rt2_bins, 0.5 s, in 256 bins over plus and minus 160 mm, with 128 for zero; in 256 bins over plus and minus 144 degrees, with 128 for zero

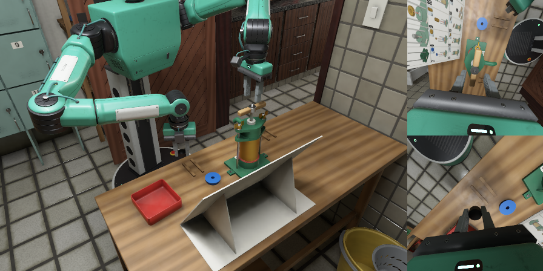R 516 -203 101, 0 0 -100, 70 72 0, 29. L 672 -5 312, 0 0 -100, -98 21 0, 42. Base. Camera 1154 -720 768, -57 57 -59, 72 69 -3

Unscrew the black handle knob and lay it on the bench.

0 110 106 67 128 128 118 209 128 127 127 128 128 128 157 128 128 128
